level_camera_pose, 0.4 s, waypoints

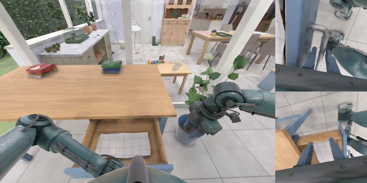R 218 394 229, -17 98 5, 3 6 -100, 42. L -72 574 84, 0 100 6, 2 6 -100, 24. Base. Head 0 39. Camera 1306, 0 63 78, 100 0 0
R554599307483598505503506400042 L482643271500600506502506400024 B500500500 E500500

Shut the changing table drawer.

L482643271500600506502506400000
